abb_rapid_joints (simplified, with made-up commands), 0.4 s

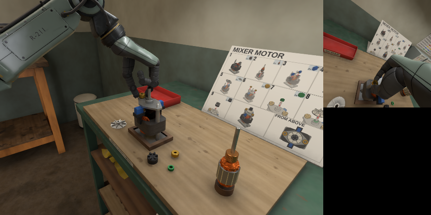R joints -19 14 109 -12 -88 17, 619 157 156, -1 -1 -100, 100 -3 0, 4, tips 20 39 148, 21 72 150, 8 52 86, -13 49 76. Torso joints 726. Camera 524 -346 350, 27 86 -43, 96 -29 2
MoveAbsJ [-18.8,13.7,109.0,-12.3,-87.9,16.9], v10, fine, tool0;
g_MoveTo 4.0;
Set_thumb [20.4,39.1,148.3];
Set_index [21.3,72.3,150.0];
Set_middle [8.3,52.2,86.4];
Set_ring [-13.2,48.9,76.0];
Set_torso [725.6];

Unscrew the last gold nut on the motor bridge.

MoveAbsJ [-9.5,15.4,106.4,13.4,-87.3,-18.9], v300, fine, tool0;
g_MoveTo 0.0;
Set_thumb [20.9,53.6,143.9];
Set_index [23.2,58.0,145.3];
Set_middle [8.3,52.3,80.3];
Set_ring [-13.2,49.9,71.1];
